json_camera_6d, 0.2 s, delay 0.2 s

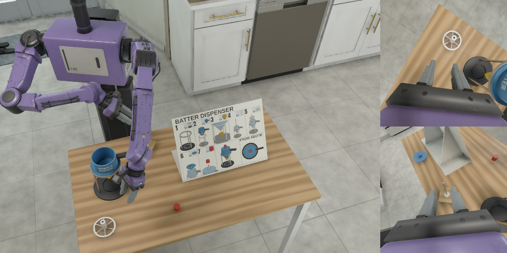R -266 -37 1616, 72 51 47, -7 73 -68, 35. L -241 265 1388, -29 80 52, -63 -57 53, 40. Base. Camera 2132, 0 -68 -74
{"right": {"position": [-0.266, -0.037, 1.616], "rotation": [0.689, -0.456, -0.563, -0.071, 0.731, -0.679], "gripper": 0.035}, "left": {"position": [-0.241, 0.265, 1.388], "rotation": [-0.721, 0.172, -0.671, -0.629, -0.569, 0.530], "gripper": 0.040}, "base": [0.000, 0.000, 0.000]}

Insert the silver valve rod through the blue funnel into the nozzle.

{"right": {"position": [-0.230, -0.013, 1.638], "rotation": [0.689, -0.456, -0.563, -0.070, 0.731, -0.679], "gripper": 0.035}, "left": {"position": [-0.241, 0.264, 1.388], "rotation": [-0.721, 0.172, -0.671, -0.629, -0.569, 0.530], "gripper": 0.040}, "base": [0.000, 0.000, 0.000]}
